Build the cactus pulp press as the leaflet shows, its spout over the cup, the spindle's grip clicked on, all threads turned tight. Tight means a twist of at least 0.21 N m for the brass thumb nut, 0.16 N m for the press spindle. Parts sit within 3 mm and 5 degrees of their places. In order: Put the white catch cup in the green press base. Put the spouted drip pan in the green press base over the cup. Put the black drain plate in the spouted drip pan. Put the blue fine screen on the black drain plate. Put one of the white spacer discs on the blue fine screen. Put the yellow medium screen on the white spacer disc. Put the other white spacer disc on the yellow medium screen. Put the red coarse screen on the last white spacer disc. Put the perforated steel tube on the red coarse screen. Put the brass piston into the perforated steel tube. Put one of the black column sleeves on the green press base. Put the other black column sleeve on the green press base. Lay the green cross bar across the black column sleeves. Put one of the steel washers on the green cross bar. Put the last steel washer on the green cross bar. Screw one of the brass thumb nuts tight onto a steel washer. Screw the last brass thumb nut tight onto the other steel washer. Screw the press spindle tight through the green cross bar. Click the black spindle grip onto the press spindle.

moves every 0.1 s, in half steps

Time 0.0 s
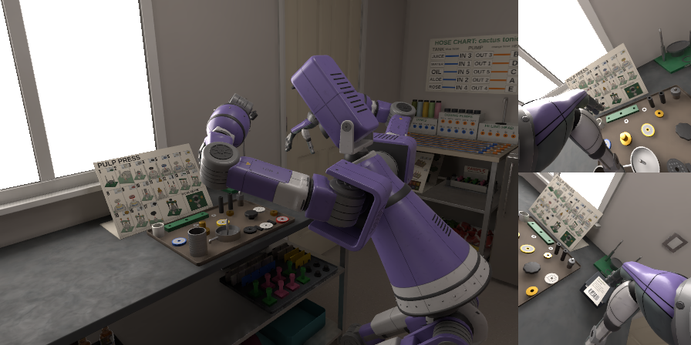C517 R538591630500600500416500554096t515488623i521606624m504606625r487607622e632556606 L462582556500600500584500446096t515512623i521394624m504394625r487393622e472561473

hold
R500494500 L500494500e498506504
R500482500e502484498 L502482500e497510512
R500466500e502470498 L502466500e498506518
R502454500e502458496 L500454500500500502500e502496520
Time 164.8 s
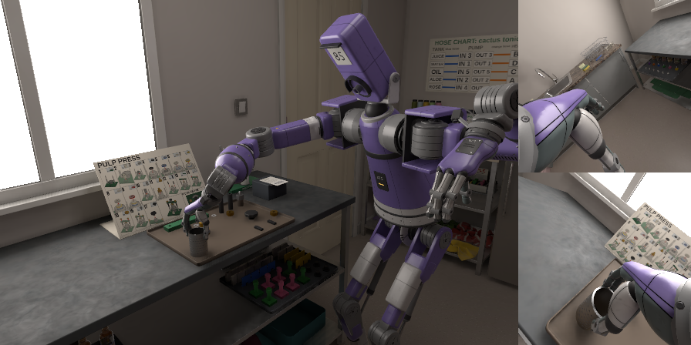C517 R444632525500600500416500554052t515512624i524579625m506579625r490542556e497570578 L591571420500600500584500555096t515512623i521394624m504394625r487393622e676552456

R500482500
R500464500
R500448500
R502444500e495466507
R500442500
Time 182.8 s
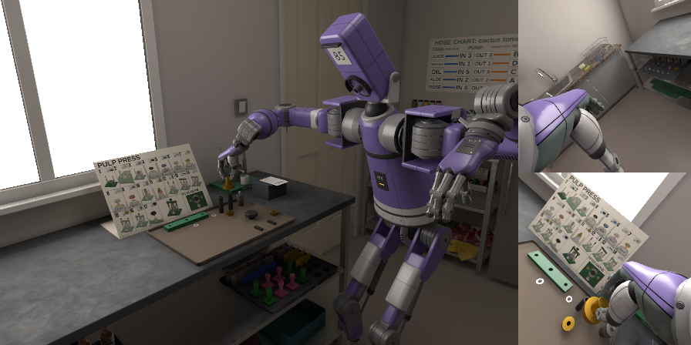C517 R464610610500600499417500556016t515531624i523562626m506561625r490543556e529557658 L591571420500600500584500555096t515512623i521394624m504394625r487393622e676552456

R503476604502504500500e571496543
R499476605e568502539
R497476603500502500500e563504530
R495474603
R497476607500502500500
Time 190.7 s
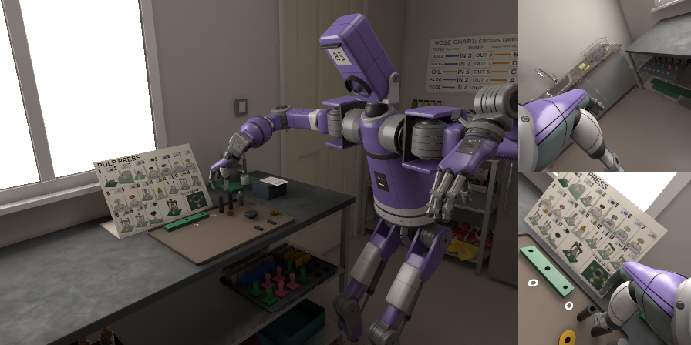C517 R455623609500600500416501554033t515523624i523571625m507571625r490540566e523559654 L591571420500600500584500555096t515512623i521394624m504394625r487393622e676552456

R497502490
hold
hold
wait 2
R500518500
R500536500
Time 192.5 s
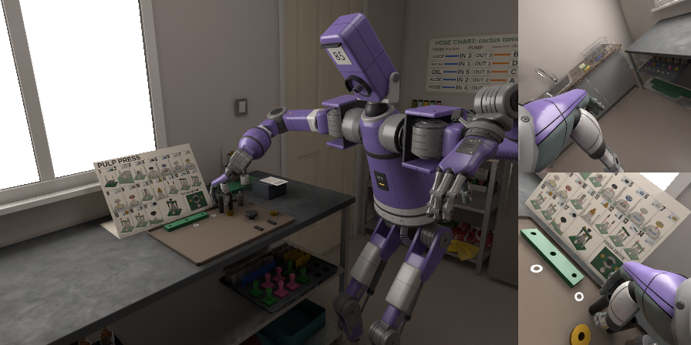C517 R455639609500600500416500554033t515523624i523571625m507571625r490540566e519562650 L591571420500600500584500555096t515512623i521394624m504394625r487393622e676552456

hold
Ri500496500m500495500
Rt500504500i500495500m500495500
Rt500503500m500495500
Rt500503500i500495500m500495500
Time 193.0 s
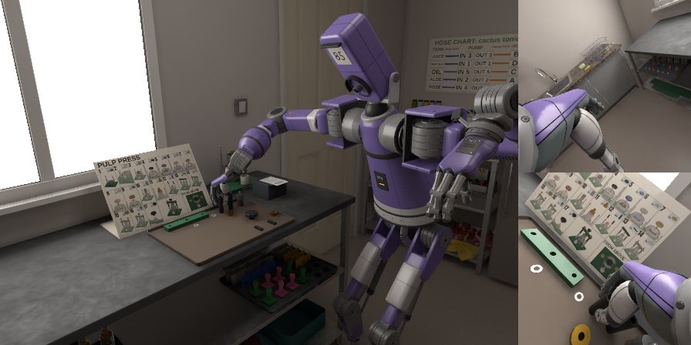C517 R455639609500600500416500554019t515529624i523564625m507563625r490540566e519562650 L591571420500600500584500555096t515512623i521394624m504394625r487393622e676552456

Rt500503500i500495500m500495500
Rt500504500i500495500m500495500
Rt500504500i500495500m500495500
Rt500499500i500501500m500495500
Rt501503499i500498499m500498499
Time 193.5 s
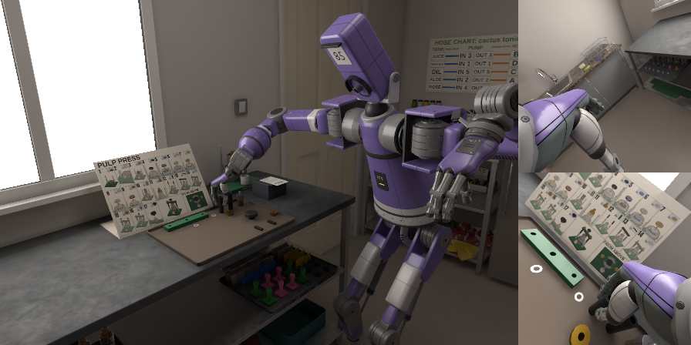C517 R455639609500600500416500554014t515530625i524560626m507557626r490540566e519562650 L591571420500600500584500555096t515512623i521394624m504394625r487393622e676552456

Rt501509498i499496499m499498498r500500498
Rt501512497i499495499m499498498r500500497
Rt500508498i499496499
Ri499495498m500497499r500500497
Rt501507498r500500497
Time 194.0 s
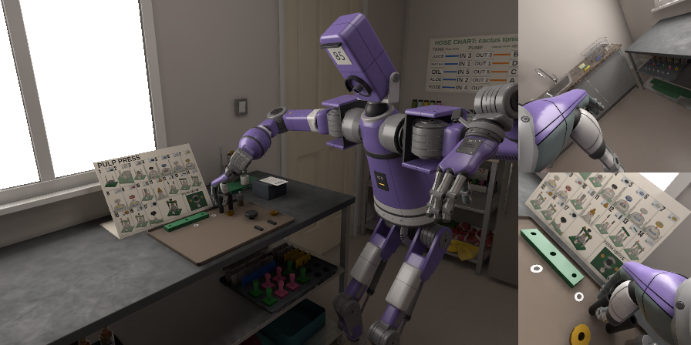C517 R455639609500600500416500554012t514532624i524560626m506557625r490541562e519562650 L591571420500600500584500555096t515512623i521394624m504394625r487393622e676552456

hold
Rt501508498r500500497
hold
R500492498t501509498r500501497
R500476500i499495499
R500460500r500501498
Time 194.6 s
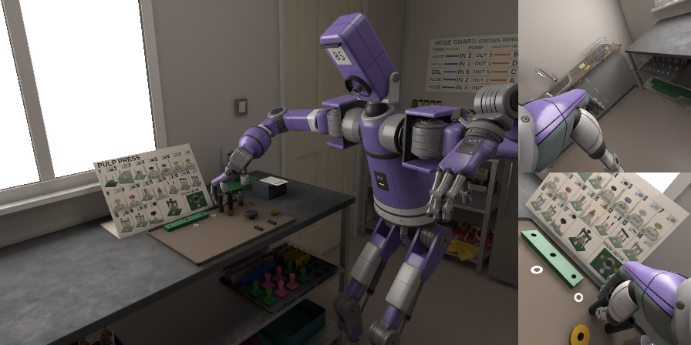C517 R455637609500600500416500554012t515532624i524560626m506557625r490541558e520561651 L591571420500600500584500555096t515512623i521394624m504394625r487393622e676552456

R500450500i499494498m500496498r500501499
R500446500r500501499
R500446500r500501499
R500456500t501510497
R498470500
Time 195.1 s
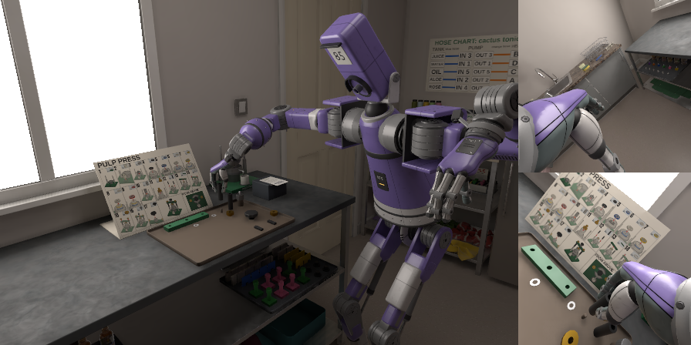C517 R455624609500600500416500554012t515532624i523560625m506557625r490543556e522559653 L591571420500600500584500555096t515512623i521394624m504394625r487393622e676552456

R500482500
Ri499494498
hold
hold
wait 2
R500480504
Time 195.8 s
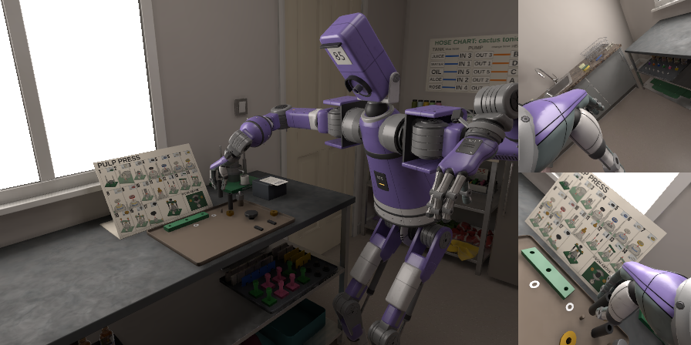C517 R455621609500600500416500554011t515532624i524560625m506557625r490543556e523559654 L591571420500600500584500555096t515512623i521394624m504394625r487393622e676552456

R501460512
R508448537
R513450563498502500500
R517454587500504500500
R518462595500506500500
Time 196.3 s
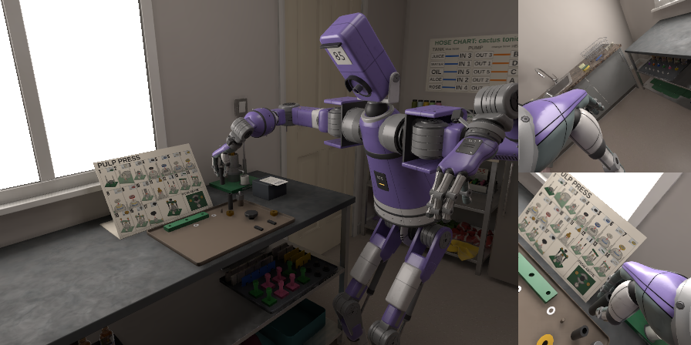C517 R457610621500600500417500555011t515532624i524560625m506557625r490543556e532557661 L591571420500600500584500555096t515512623i521394624m504394625r487393622e676552456

R518464601e570504539
R520464600500504500500e568508533
R520464600500506500500e563510526
R518466599500506500500
R519466603502504500500
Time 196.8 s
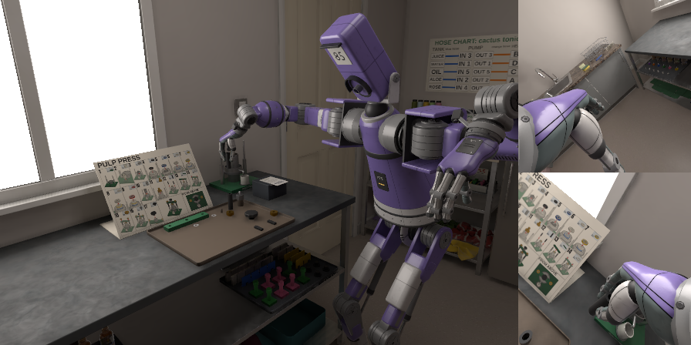C517 R462601645500600499419500559011t515532624i524560625m506557625r490543556e549558668 L591570420500600500584500555096t515512623i521394624m504394625r487393622e676552456

R521464602502504500500
R520464600500506500500
R518464601500506500500e531508507
R518464599500504500500
R520466598502504500500
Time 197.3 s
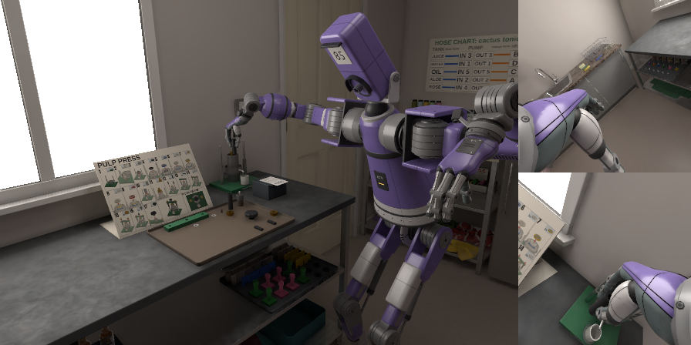C517 R467591674500600499422500562011t515532624i524560625m506557625r490543556e559560671 L591570420500600500584500555096t515512623i521394624m504394625r487393622e676552456

R520466598502506500500
R520466598
R518466599500504500500
R518466597502506500500e490500497
R517468589502506500500
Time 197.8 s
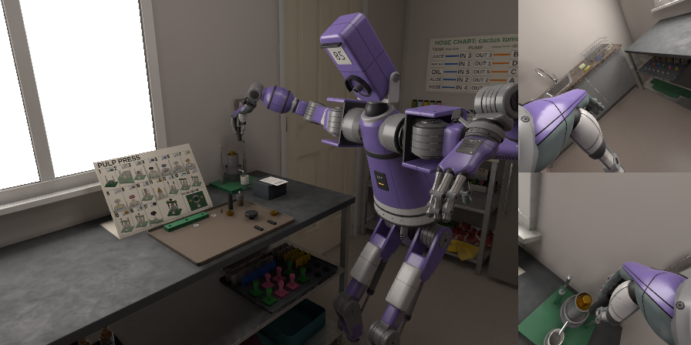C517 R472581701500600500425500566011t515532624i524560625m506557625r490543556e560558671 L591571420500600500584500555096t515512623i521394624m504394625r487393622e676552456

R516474579
R511494563500502502500
R509516545502504502500
R504522522502502500500
R501518508
